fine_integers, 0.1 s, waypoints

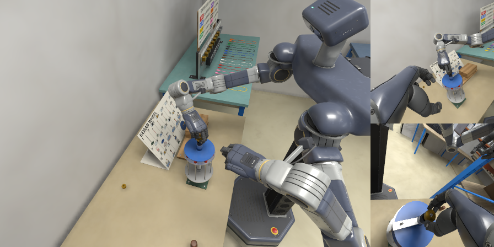R 451 59 1077, -4 1 -100, -60 80 3, 25, tips 15 26 125, 23 66 125, 6 66 125, -10 43 56, -22 42 51. L 333 292 1237, 0 -42 -91, -79 55 -25, 50, tips 14 -14 124, 24 -79 126, 6 -80 125, -10 -40 66, -21 -39 60. Base. Camera 460 648 1753, 6 -71 -71, -100 -5 -4
45079,5850,107704,9898,-29405,-295,2469,1500,2625,12453,2347,6564,12545,600,6623,12488,-1022,4270,5578,-2184,4153,5127,33305,29206,123652,12819,-25980,5693,5035,1445,-1416,12432,2379,-7947,12554,595,-7955,12506,-1001,-4030,6590,-2143,-3883,5973,0,0,0

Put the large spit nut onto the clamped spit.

45122,5896,107146,9919,-29442,-268,1008,1626,3685,12171,2264,5943,12344,597,6218,12328,-1035,4297,5533,-2103,4022,5266,33310,29154,123668,12882,-26012,5586,5012,1451,-1423,12433,2351,-7989,12545,593,-7959,12503,-1011,-3953,6534,-2081,-3908,5897,2,-36,6
